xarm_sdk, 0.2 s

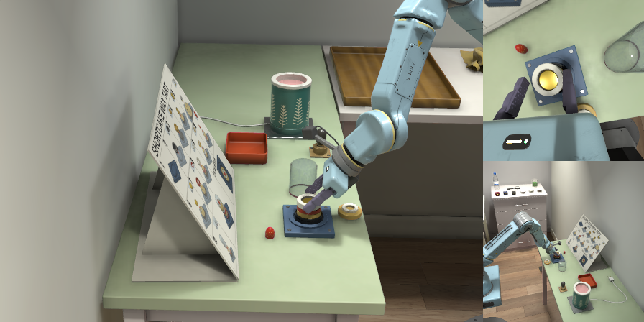R 630 183 62, 65 -7 -75, -11 -99 -1, 58. Camera 753 1462 782, 1 -89 -46, -100 -2 1
arm.set_servo_cartesian([629.8, 183.4, 62.1, -179.6, -41.0, -6.7])
arm.set_gripper_position(684)

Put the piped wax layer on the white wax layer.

arm.set_servo_cartesian([630.0, 181.4, 63.6, -179.6, -40.9, -6.7])
arm.set_gripper_position(755)
